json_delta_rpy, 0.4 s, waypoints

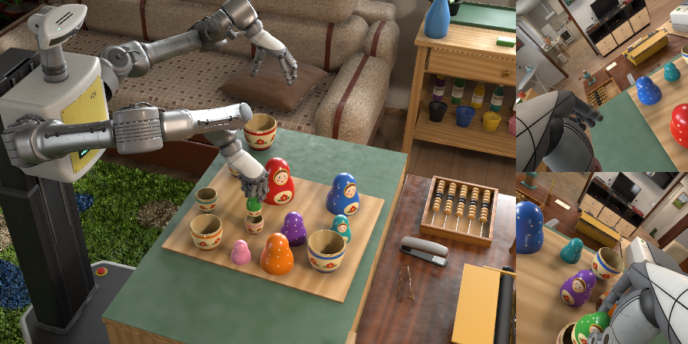R 635 -18 139, 0 0 -100, 94 -33 0, 13, tips 15 30 134, 16 70 135, 7 48 68, -12 47 60. L 582 342 315, 0 0 -100, -100 0 0, 104, tips 9 10 133, 25 -112 135, 6 -113 135, -11 -113 131. Base. Camera 1060 -1347 1297, -23 76 -61, 96 29 -1

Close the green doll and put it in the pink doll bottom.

{"right": {"position": {"x": 0.4, "y": 0.0, "z": -36.9}, "rotation": {"roll": 0.2, "pitch": -0.3, "yaw": 0.0}, "grip": 0.00, "thumb": {"thumb_x": -2.0, "thumb_y": 19.0, "thumb_z": -6.0}, "index": {"index_x": 2.9, "index_y": -18.4, "index_z": -6.4}, "middle": {"middle_x": 0.0, "middle_y": -0.2, "middle_z": -0.2}, "ring": {"ring_x": 0.0, "ring_y": 0.1, "ring_z": 0.0}}, "left": {"position": {"x": 0.1, "y": 0.0, "z": 0.0}}, "base": {"forward": -0.1, "left": 0.1, "turn_left": 0.0}}
